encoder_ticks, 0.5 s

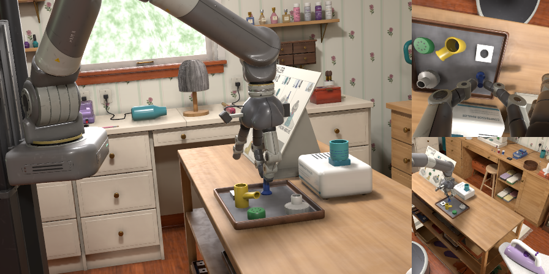R joints 58 40 57 108 -58 65 -102, 561 -122 63, 0 0 -100, -21 98 0, 12, tips 0 -19 176, 30 125 157, 0 16 178, -30 124 158. Torso joints 729. Base. Camera 396 -1305 399, 3 98 -20, 100 -4 -8
2703,2500,2697,3275,1388,2788,893,12,0,-19,176,30,125,157,0,16,178,-30,124,158,729,0,0,2048

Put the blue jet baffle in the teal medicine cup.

2703,2500,2697,3275,1388,2788,893,0,0,-11,173,30,119,162,0,4,174,-30,120,162,729,0,0,2048
